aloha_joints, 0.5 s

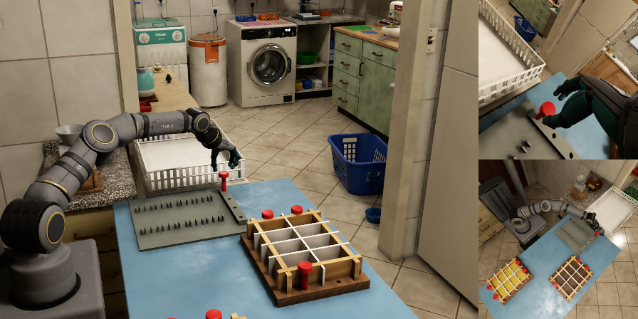R joints -58 64 -50 49 46 44 13, 582 403 109, -4 17 -98, 98 20 0, 43, tips 12 12 105, 20 67 105, 5 67 105. Torso joints 578. Base. Camera 190 -1015 752, 28 88 -39, 95 -31 -2
[-1.015, 1.121, -0.874, 0.848, 0.811, 0.760, 0.232, 0.53, 0.012, 0.012, 0.105, 0.020, 0.067, 0.105, 0.005, 0.067, 0.105, 0.578, 0.000, 0.000, 0.000]

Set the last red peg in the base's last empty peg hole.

[-1.014, 1.137, -0.844, 0.884, 0.826, 0.705, 0.205, 0.53, 0.012, 0.012, 0.105, 0.020, 0.066, 0.105, 0.005, 0.067, 0.106, 0.578, 0.000, 0.000, 0.000]
